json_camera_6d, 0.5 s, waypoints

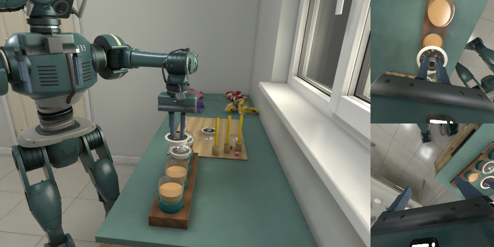R -327 -99 632, -1 93 36, 70 -25 67, 110. L -25 26 787, -2 93 37, -99 -7 11, 20. Base. Camera 530, 1 -93 -36
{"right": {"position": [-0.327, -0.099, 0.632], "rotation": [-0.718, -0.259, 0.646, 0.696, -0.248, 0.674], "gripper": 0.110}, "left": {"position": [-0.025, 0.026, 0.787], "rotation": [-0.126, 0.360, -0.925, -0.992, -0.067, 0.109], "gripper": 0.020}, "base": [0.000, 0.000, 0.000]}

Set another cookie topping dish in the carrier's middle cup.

{"right": {"position": [-0.327, -0.099, 0.632], "rotation": [-0.718, -0.259, 0.646, 0.696, -0.248, 0.674], "gripper": 0.110}, "left": {"position": [-0.028, 0.097, 0.794], "rotation": [-0.126, 0.358, -0.925, -0.992, -0.064, 0.110], "gripper": 0.000}, "base": [0.000, 0.000, 0.000]}
